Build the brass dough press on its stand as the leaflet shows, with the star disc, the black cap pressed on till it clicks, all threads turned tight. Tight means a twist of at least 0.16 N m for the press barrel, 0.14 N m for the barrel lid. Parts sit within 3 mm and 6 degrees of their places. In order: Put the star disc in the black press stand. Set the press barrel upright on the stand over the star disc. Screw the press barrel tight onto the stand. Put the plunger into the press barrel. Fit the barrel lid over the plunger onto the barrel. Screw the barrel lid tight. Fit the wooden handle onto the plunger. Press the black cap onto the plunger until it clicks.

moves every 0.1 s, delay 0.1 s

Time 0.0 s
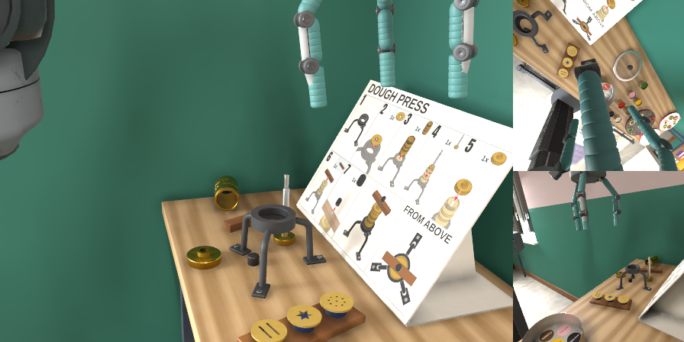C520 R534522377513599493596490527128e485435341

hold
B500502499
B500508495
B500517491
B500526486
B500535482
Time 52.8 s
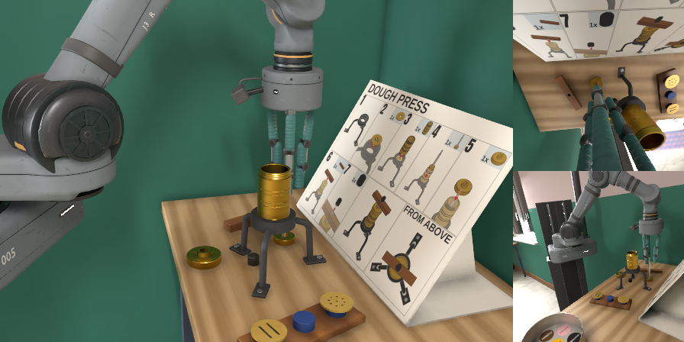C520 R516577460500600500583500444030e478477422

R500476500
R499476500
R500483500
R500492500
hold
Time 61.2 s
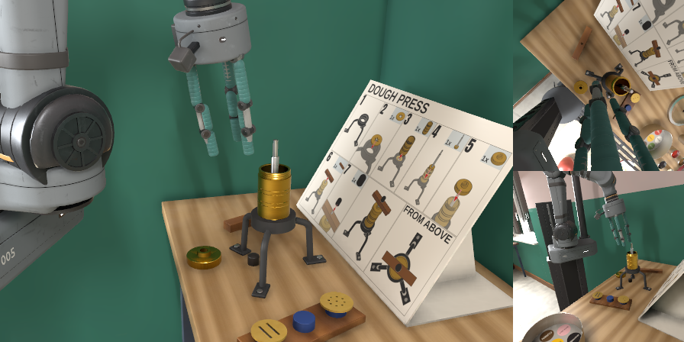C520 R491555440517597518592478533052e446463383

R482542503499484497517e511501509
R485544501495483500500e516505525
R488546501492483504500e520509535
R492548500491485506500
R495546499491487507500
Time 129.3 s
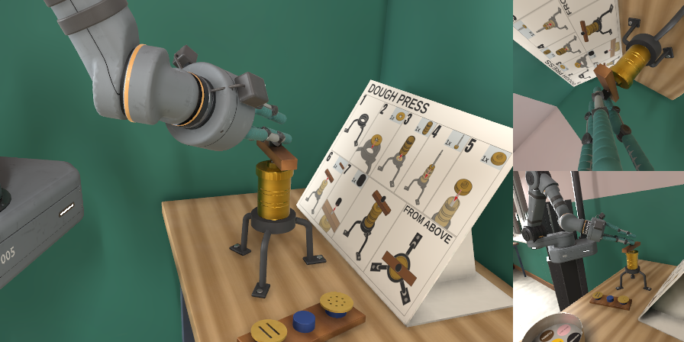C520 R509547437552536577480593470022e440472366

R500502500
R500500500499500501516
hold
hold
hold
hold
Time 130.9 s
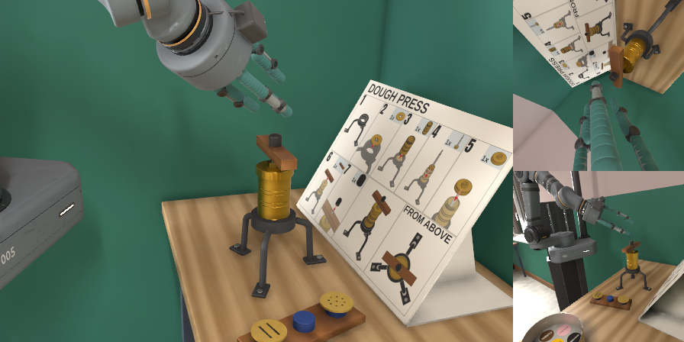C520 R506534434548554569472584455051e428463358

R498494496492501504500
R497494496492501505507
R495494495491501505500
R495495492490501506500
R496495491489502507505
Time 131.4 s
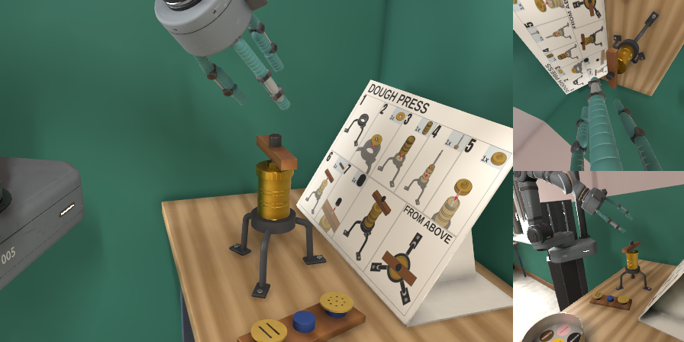C520 R504530431543569558464572441065e426462355

R497496490488502506500
R497496492489501505500
R497498495494501503500
hold
hold
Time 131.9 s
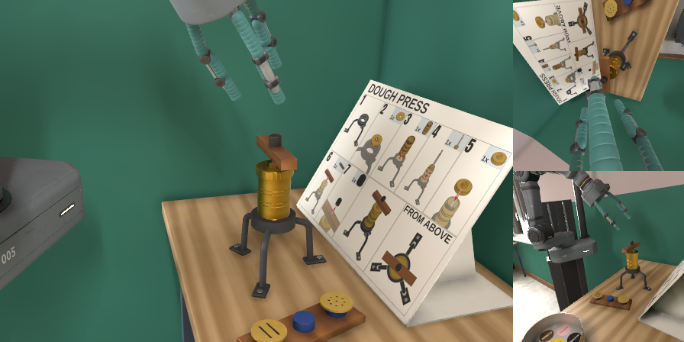C520 R503528428540579546457560433070e428462357

R500500500
hold
hold
hold
hold
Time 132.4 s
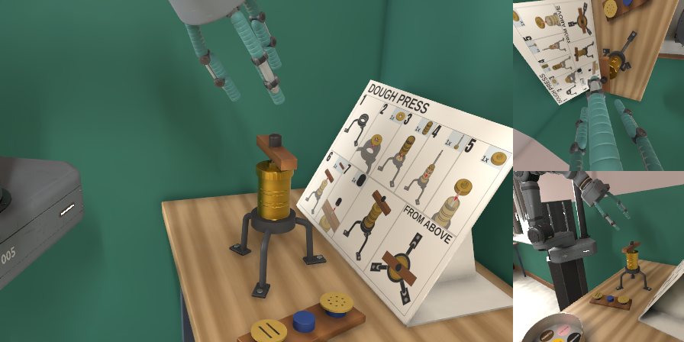C520 R503528428540579546458560433070e428462357

hold
hold
hold
hold
hold
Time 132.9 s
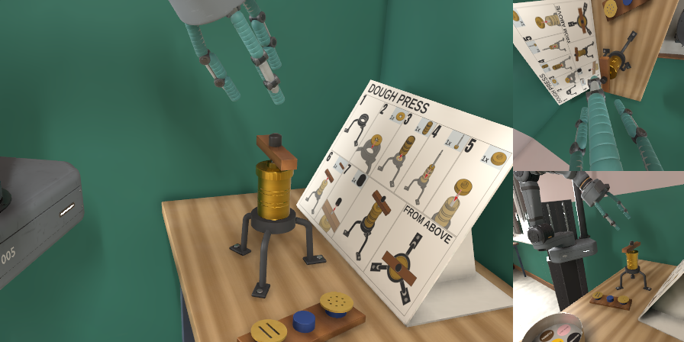C520 R503528428540579546458560433070e428462357

done
